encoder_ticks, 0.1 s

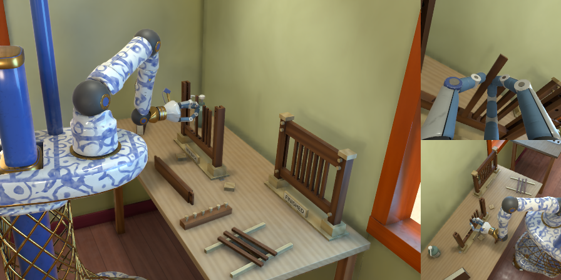R joints -46 66 13 112 40 -94 77, 506 366 936, 98 19 -2, 19 -98 4, 9, tips 0 -19 146, 7 7 144, -7 7 144. Torso joints 591. Base. Camera -12 -1296 1635, 30 85 -44, 95 -32 4
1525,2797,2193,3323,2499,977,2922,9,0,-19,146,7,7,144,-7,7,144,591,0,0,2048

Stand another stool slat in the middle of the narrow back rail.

1533,2812,2166,3313,2450,983,2934,0,0,-10,143,3,2,141,-3,2,141,591,0,0,2048
